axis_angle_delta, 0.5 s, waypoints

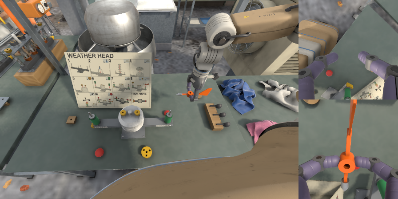R 350 -349 128, 1 0 -100, -94 34 -1, 18, tips 0 -20 129, 0 15 130. L 318 412 265, 0 0 -100, 94 34 0, 33, tips 0 25 146, 0 -24 146. Base. Camera 85 -27 596, 55 -22 -81, -37 -93 0

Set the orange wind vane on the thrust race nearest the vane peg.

right position: -4.8 11.7 5.4; rotation: 0.41 0.91 -0.03 0.8; gripper: 0.3; thumb: 0.0 1.5 -0.8; index: 0.0 -2.4 -1.6
left position: 0.0 0.1 0.0; rotation: -0.94 -0.35 0.01 0.1; gripper: 3.3
base: 0.0 0.0 0.0
